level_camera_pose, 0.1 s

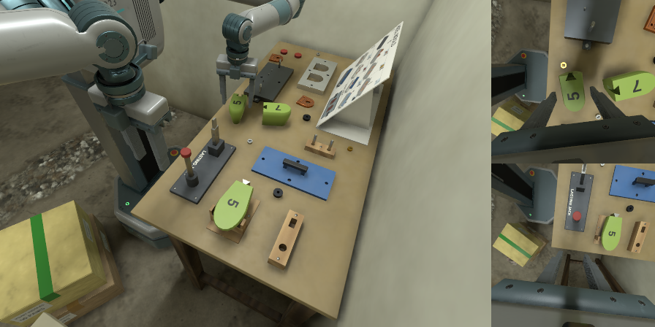R -188 429 355, 0 100 1, 90 0 -44, 52. L -14 600 770, 0 100 0, 98 0 -18, 85. Base. Camera 1477, 2 78 63, 100 -3 0
R453607339500600501590500456052 L496650443500600500598500482085 B500500500

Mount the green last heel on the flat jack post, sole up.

L496658443500600500598500481085
